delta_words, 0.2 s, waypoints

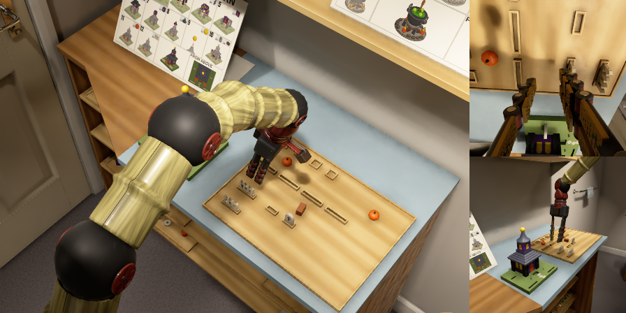R 60 1225 894, -18 97 14, -58 1 -82, 35. Base. Camera 1305, 0 80 61, 100 0 0

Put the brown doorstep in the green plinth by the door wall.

R right 44 down 3 near 33 tipnear 1 ccw 2 tipright 1 B500500500
